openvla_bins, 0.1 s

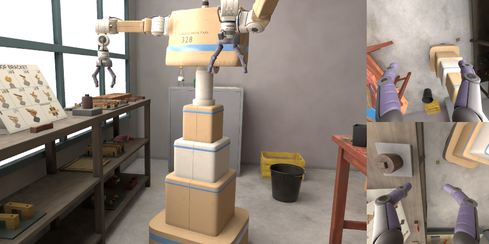R -427 -201 1658, -1 99 17, 97 5 -22, 69, tips 0 -43 146, 0 43 146. L 174 -209 1220, -1 99 17, -89 -9 45, 126, tips 0 75 146, 0 -74 147. Base. Camera 1078, 1 -99 -17

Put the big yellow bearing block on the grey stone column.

127 128 128 128 128 128 141 128 128 128 128 128 128 127 128 128 128 128 128 255 128 128 128 128 128 128 136 135 130
